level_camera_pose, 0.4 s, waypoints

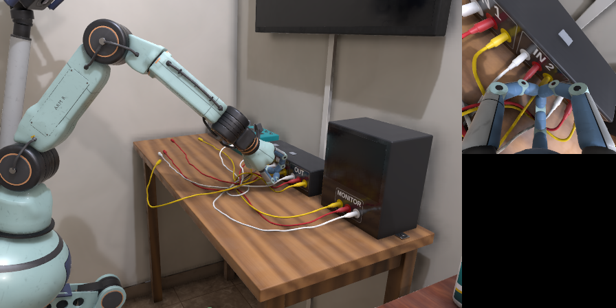R 137 402 1040, 55 69 47, 69 -5 -73, 0, tips 0 -8 133, 5 3 131, -7 8 135. Base. Camera 436, 0 31 95, 100 -1 0
R534600510555569547569495427000t500500500i500500500m500500500 B500500500

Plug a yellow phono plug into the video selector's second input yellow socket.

R534600510555569548569495428000t500498496i502500497m501496492
